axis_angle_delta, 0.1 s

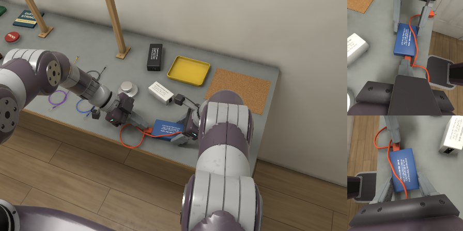R 538 40 25, -7 56 -83, 99 13 0, 64. L 516 160 32, 9 -69 -72, -99 -12 0, 0. Camera 103 -152 845, 50 24 -84, 37 -93 -4

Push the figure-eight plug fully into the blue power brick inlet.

right position: -0.2 0.6 -0.1; rotation: 0.91 0.42 -0.01 1.0; gripper: 5.3
left position: 0.0 -0.7 -0.3; rotation: -1.00 0.03 0.04 1.2
